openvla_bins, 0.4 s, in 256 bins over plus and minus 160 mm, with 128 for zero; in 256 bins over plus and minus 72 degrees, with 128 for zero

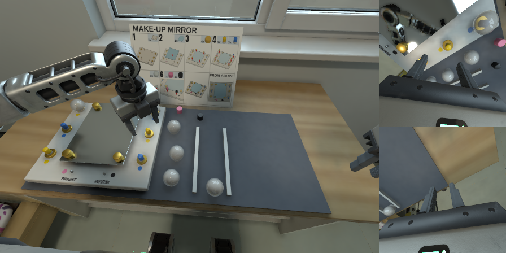R 404 96 374, 0 62 79, 93 29 -23, 30. L -138 -5 500, 0 62 79, 78 -49 38, 68. Base. Head 5 52. Camera 509, 0 -62 -79

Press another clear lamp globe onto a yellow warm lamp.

128 128 128 128 128 128 70 189 161 121 127 127 127 157 128 128 128 128 128
